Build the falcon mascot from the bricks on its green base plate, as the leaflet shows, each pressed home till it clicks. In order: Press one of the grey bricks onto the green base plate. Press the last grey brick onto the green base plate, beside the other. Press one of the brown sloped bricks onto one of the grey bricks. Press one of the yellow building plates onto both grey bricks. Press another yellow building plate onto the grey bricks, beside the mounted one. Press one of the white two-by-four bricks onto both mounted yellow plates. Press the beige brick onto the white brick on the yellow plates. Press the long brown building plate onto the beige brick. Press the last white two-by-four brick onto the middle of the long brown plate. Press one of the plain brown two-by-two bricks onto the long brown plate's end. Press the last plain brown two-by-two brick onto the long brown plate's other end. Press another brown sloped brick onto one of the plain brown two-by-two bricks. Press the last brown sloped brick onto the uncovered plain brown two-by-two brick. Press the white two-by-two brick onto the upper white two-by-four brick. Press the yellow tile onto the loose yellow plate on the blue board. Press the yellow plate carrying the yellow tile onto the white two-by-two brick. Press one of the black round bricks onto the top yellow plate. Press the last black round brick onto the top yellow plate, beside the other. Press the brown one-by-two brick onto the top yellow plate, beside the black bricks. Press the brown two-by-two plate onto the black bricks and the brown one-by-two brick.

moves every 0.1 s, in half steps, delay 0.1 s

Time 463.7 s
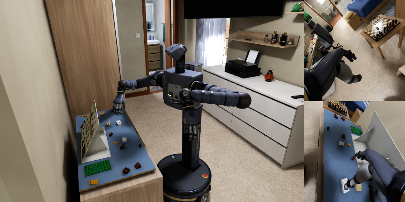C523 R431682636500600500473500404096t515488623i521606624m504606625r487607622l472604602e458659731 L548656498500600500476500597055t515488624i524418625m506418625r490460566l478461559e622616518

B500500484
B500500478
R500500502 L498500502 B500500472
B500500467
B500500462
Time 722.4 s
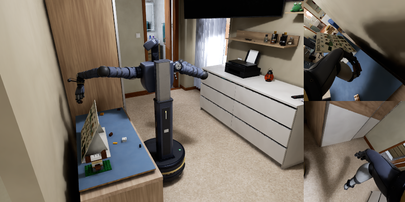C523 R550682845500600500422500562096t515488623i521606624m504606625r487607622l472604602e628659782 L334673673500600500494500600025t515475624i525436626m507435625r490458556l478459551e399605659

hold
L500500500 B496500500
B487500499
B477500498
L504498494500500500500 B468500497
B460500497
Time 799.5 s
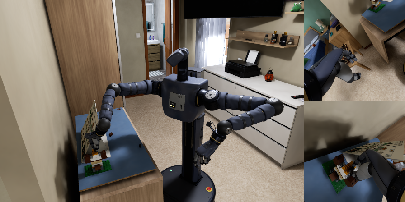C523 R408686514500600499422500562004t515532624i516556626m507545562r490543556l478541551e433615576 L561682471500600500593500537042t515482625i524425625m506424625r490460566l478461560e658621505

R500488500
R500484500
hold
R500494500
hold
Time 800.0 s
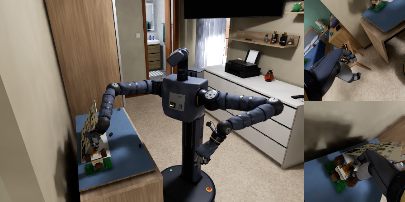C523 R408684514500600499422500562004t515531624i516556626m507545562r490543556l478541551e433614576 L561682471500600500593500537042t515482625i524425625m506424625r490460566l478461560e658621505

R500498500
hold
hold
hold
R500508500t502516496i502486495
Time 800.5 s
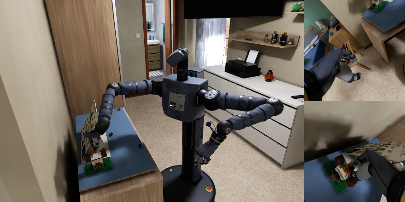C523 R408683514500600499422500562004t515531624i516556626m507545562r490543556l478541551e433614576 L561682471500600500593500537042t515482625i524425625m506424625r490460566l478461560e658621505

R500512500t501507498i501494498
R500500502t500499500i500501500
R500484502t500498500i500501500
R500472500t500497500i500502500
R500470500t500496500i499503500
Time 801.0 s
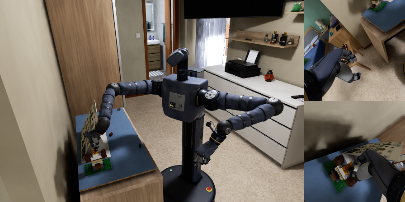C523 R408683514500600499422500562007t515530624i516558626m507545562r490543556l478541551e433614576 L561682471500600500593500537042t515482625i524425625m506424625r490460566l478461560e658621505

R500482500i499508500m500500502r500499502l501498502
Rt500499500m500499507r500498506l500498505
Rm500499505r500498504l500498505
Rt500501500m500498505r500497504
Rt500506500i501494500m499500507r500499506l501500504
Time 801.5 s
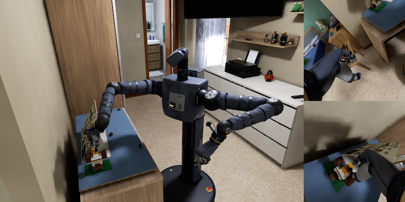C523 R408679514500600499422500562014t515527624i515566626m507544568r490541560l478539556e433612577 L561682471500600500593500537042t515482625i524425625m506424625r490460566l478461560e658621505

hold
Rt500505500i501493500m500501504
Rt500505500i500493500l500500501
Rt500504500i500493500
Rt500505500i501493499
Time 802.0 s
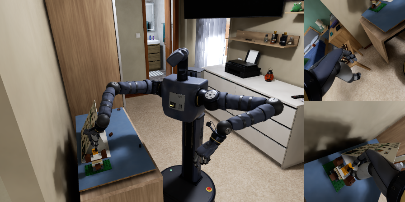C523 R408680514500600499422500562002t515534625i516557626m506544574r490540566l479539559e433612577 L561682471500600500593500537042t515482625i524425625m506424625r490460566l478461560e658621505

Rt500505500i501494499
Rt500505500
Rt500505500
R500502500t500504499i501496499
R500504502t501511496i502489496m500500498r500500498l500500498
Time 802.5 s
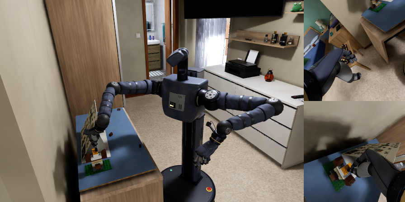C523 R408680514500600499422500562000t515540625i517552626m506544575r490540566l479539560e433612577 L561682471500600500593500537042t515482625i524425625m506424625r490460566l478461560e658621505

Rt500505498i501494498m500500497r500500497l501500497
Rm500500497
R500500500m500500497r500500497l500500498
Ri500496498m500500497l500501498
Rt500504498m500500497r499501498
R500504500
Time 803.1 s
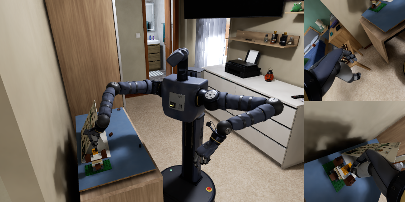C523 R408680514500600499422500562000t515540624i517551625m506544569r491540562l479540556e433613577 L561682471500600500593500537042t515482625i524425625m506424625r490460566l478461560e658621505

R500508500i501496499
R500508500
R500508500
R500504500500500502500
R500502500
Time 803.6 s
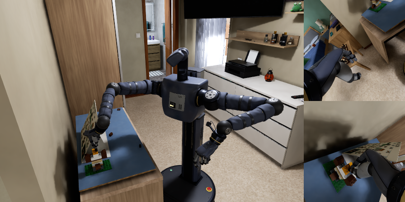C523 R408682514500600499422500562000t515540624i517551625m506544568r490541561l479540555e433614577 L561682471500600500593500537042t515482625i524425625m506424625r490460566l478461560e658621505

R500502500
R500504500
R500504500
R500506500
Rt501510496i502489496
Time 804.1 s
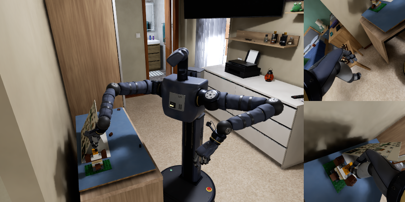C523 R408683514499600500422500562000t515540624i517551625m506544568r490541561l479540555e433614576 L561682471500600500593500537042t515482625i524425625m506424625r490460566l478461560e658621505

Rt501512496i502487495m500500499r500501499l500500499
Rt501507498i501492497
R500504502m500500501l501500500
Rr500500501l501500501
Rt501508498
Rm500500501
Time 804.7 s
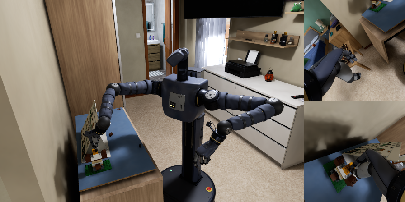C523 R408683514499600499422499562000t515540624i518550625m506544569r490541561l479540555e433614576 L561682471500600500593500537042t515482625i524425625m506424625r490460566l478461560e658621505

R500508500
hold
R500508502
R500510502
hold
R500512502
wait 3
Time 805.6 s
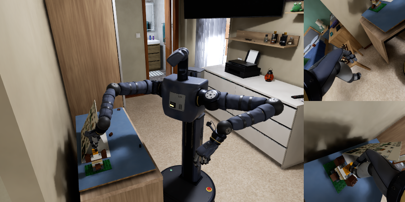C523 R408683514499600499422499562000t515540624i518550625m506544569r490541561l479540555e433615576 L561682471500600500593500537042t515482625i524425625m506424625r490460566l478461560e658621505

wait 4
R500494500t501506498i500495498m500500501r500499501l500500501
R500486502t501496500i499506501m500500502r500500502l500500502
R500484502t501484500i498518501m500500504r500500502l500499503
R502484501t500481500i498522500m500500504r500500502l500499503
R512478497500492500500r500500502l500500502
R527472491500480500500l500500501
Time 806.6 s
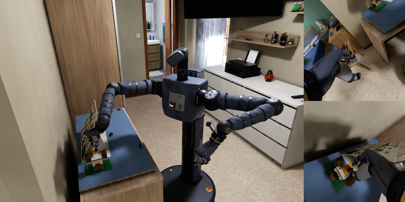C523 R408680514499600500422500562012t515527624i516565626m506543573r490541564l479539558e433613577 L561682471500600500593500537042t515482625i524425625m506424625r490460566l478461560e658621505

R554478487500458500500r500499501
R578488489500438500500r500499501e494470524
R586496498502424500500e488470536
R584500506502418500500e484476543
R578502514500418498500e480482552
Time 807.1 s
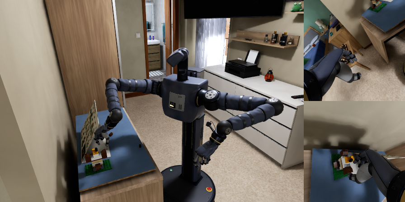C523 R424676512499600500403499522023t515520624i515573625m506544574r490540566l478539559e432606582 L561682471500600500593500537042t515482625i524425625m506424625r490460566l478461560e658621505

R571504520500416498500e479488559
R567504523500414500500e477494565
R564504528500414500500e477502567
R559506531501414498500e477506574
R554508534501414498500e478510579
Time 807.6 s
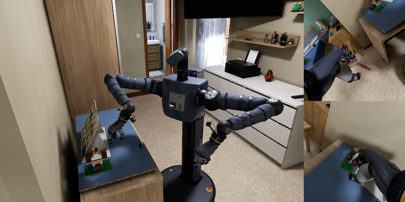C523 R443676517499600500416499446024t515520624i515573625m506544574r490540566l478539559e426603598 L561682471500600500593500537042t515482625i524425625m506424625r490460566l478461560e658621505

R550510537500414498500e483514580
R549510540500414498500e486516578
R545510542500412498500e491514574
R542512545501414498500
R538514544501420498500
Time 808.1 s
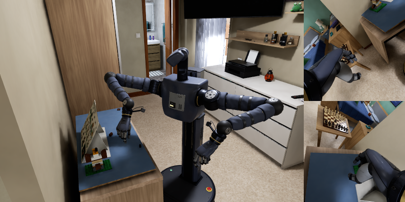C523 R457679528499600500482500402024t515520624i515573625m506544574r490540566l478539559e422606618 L561682471500600500593500537042t515482625i524425625m506424625r490460566l478461560e658621505

R533514541500424498500
R526514539500428498500e496524534
R523516542502430500500e491548531
R523520546502430500500e491556523
R523524552501424498500
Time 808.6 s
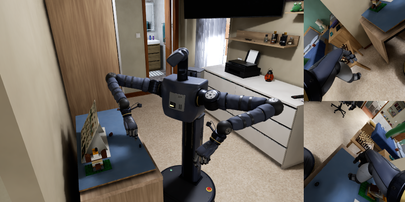C523 R466682539499600500550500414024t515520624i515573625m506544574r490540566l478539559e421613629 L561682471500600500593500537042t515482625i524425625m506424625r490460566l478461560e658621505

R520528557501416498500
R517536562501414498500
R513544563502416500500e496524484
R506552558502420500500e496518474
R502558551502426500500
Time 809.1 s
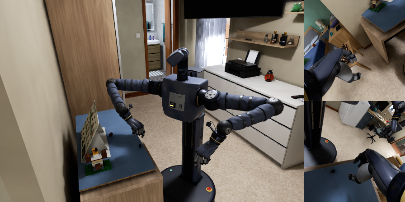C523 R472691555499600499596500471024t515520624i515573625m506544574r490540566l478539559e420623630 L561682471500600500593500537042t515482625i524425625m506424625r490460566l478461560e658621505

R499562537502438500500
R495560524502452500500
R497552513500470500500
R499542504500486500500
R500524502
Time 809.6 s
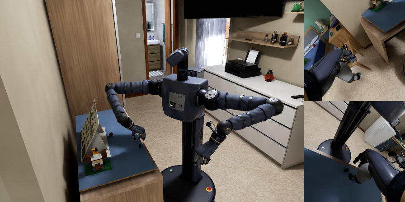C523 R471706564500600500598500522024t515520624i515573625m506544574r490540566l478539559e419630621 L561682471500600500593500537042t515482625i524425625m506424625r490460566l478461560e658621505

hold
R500500500
hold
R500502500t500505500i500495500
R500514498
R500524498i500495500e501502485
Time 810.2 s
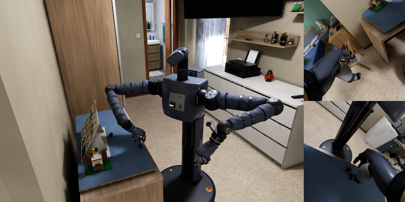C523 R471710564500600500597500523020t515523624i515571625m506544574r490540566l478539559e419631620 L561682471500600500593500537042t515482625i524425625m506424625r490460566l478461560e658621505

R500526500t500503500i500495500e501506487
R500522500t500503500i500495500
R500516500t500503500i500495500
R498508500t500504500i500494500
Rt500504500i500494500
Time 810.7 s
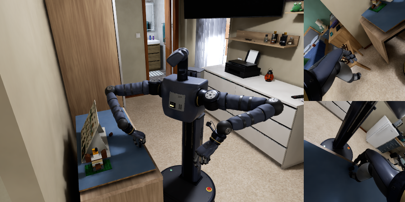C523 R471716564500600500597500524011t515528624i515564626m507544574r490540566l478539559e419633618 L561682471500600500593500537042t515482625i524425625m506424625r490460566l478461560e658621505

R500500500t500504500i501494500
Rt500504500i501494500
R500494500t500501500i500498499
R500470500500508500500t500507498i501492497m500500499r500500499l501500499
R501444496500520500500t501514495i502486494m500500497r500500497l501500497
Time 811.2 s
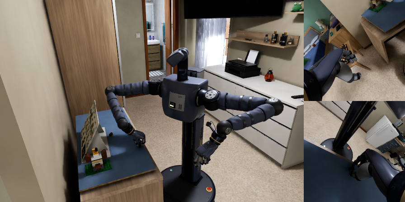C523 R471715564500600500597500523006t515530625i516558626m507544574r490540566l478539559e419633618 L561682471500600500593500537042t515482625i524425625m506424625r490460566l478461560e658621505

R503424487500542500500t502517494i503484493
R502416475500562500500i503484494m500500497r500500497l501500497e504460550
R499420461500576500500t502517495i503484494m500500497r500500497
R496428451500580500500m500500497l501501498
R491440447500582500500m500500497r500500497l500500498
